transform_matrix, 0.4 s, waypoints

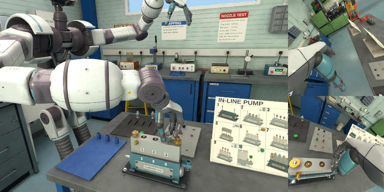R 738 -250 190, 0 -1 -100, 45 89 -1, 34, tips 21 31 153, 34 85 154, 9 85 155. L 637 371 630, -1 0 -100, -96 -27 1, 119, tips 21 14 152, 30 -130 154, 6 -130 154. Base. Camera 873 -817 540, -36 88 -32, 93 37 -3
right matrix: -0.893 0.450 -0.004 0.738 0.450 0.893 -0.006 -0.250 0.001 -0.007 -1.000 0.190; gripper: 0.034; thumb: 0.021 0.031 0.153; index: 0.034 0.085 0.154; middle: 0.009 0.085 0.155
left matrix: 0.273 -0.962 -0.008 0.637 -0.962 -0.273 0.000 0.371 -0.003 0.007 -1.000 0.630; gripper: 0.119; thumb: 0.021 0.014 0.152; index: 0.030 -0.130 0.154; middle: 0.006 -0.130 0.154
base: 0.000 0.000 0.000

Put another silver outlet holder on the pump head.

right matrix: -0.893 0.451 -0.004 0.737 0.451 0.893 -0.005 -0.250 0.001 -0.007 -1.000 0.207; gripper: 0.043; thumb: 0.021 0.026 0.153; index: 0.034 0.091 0.154; middle: 0.009 0.091 0.155
left matrix: 0.273 -0.962 -0.008 0.637 -0.962 -0.273 0.001 0.371 -0.003 0.007 -1.000 0.631
